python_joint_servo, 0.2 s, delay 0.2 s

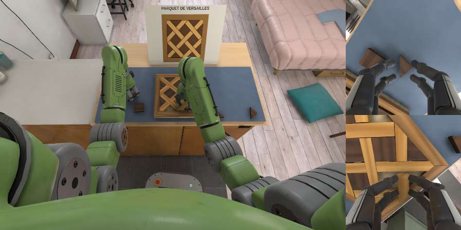R joints -24 1 42 68 124 142 -83, 488 -20 65, 0 0 -100, -63 -78 0, 19, tips 18 -17 146, 18 18 147, -18 18 146, -18 -18 146. L joints 9 -1 50 56 131 133 -10, 530 270 53, 0 0 -100, 68 74 0, 32, tips 18 24 147, 18 -24 147, -18 -24 147, -18 24 147. Torso joints 746. Base. Head 5 64. Camera 95 7 751, 43 4 -90, 9 -100 0
right.servo_j([-0.411, 0.014, 0.731, 1.181, 2.170, 2.483, -1.451])
right.gripper.move(0.019)
right.move_thumb(0.018, -0.017, 0.146)
right.move_index(0.018, 0.018, 0.147)
right.move_middle(-0.018, 0.018, 0.146)
right.move_ring(-0.018, -0.018, 0.146)
left.servo_j([0.158, -0.013, 0.867, 0.984, 2.289, 2.315, -0.181])
left.gripper.move(0.032)
left.move_thumb(0.018, 0.024, 0.147)
left.move_index(0.018, -0.024, 0.147)
left.move_middle(-0.018, -0.024, 0.147)
left.move_ring(-0.018, 0.024, 0.147)
torso.move(0.746)
base.move(0.000, 0.000, 0.000)
head.move(0.095, 1.122)

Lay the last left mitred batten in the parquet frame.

right.servo_j([-0.408, 0.018, 0.722, 1.182, 2.178, 2.472, -1.446])
right.gripper.move(0.004)
right.move_thumb(0.019, -0.008, 0.143)
right.move_index(0.018, 0.004, 0.141)
right.move_middle(-0.018, 0.006, 0.142)
right.move_ring(-0.018, -0.005, 0.142)
left.servo_j([0.157, -0.007, 0.851, 0.984, 2.300, 2.298, -0.170])
left.move_middle(-0.018, -0.025, 0.147)
